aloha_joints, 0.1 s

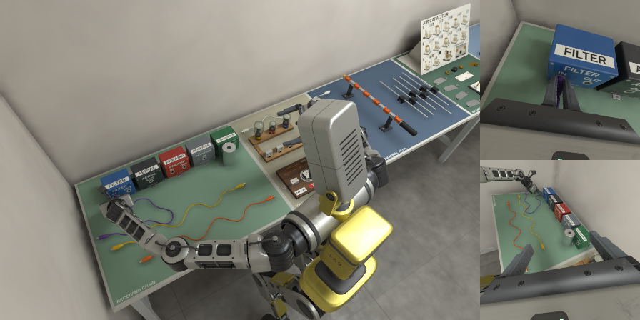R joints 54 42 -12 140 -102 89 2, 374 -110 304, 59 66 -47, 81 -47 35, 110. L joints 72 51 -76 40 -70 37 -36, 671 496 45, 75 -12 -65, -16 -99 0, 12. Torso joints 330. Base. Camera -153 532 1156, 47 -39 -79, -63 -78 1
[1.257, 0.896, -1.326, 0.701, -1.229, 0.652, -0.631, 0.11, 0.947, 0.725, -0.206, 2.451, -1.777, 1.561, 0.033, 1.00, 0.330, 0.000, 0.000, 0.000]

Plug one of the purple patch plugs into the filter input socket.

[1.257, 0.857, -1.311, 0.640, -1.215, 0.649, -0.667, 0.00, 0.947, 0.723, -0.210, 2.445, -1.781, 1.560, 0.029, 1.00, 0.330, 0.000, 0.000, -0.001]
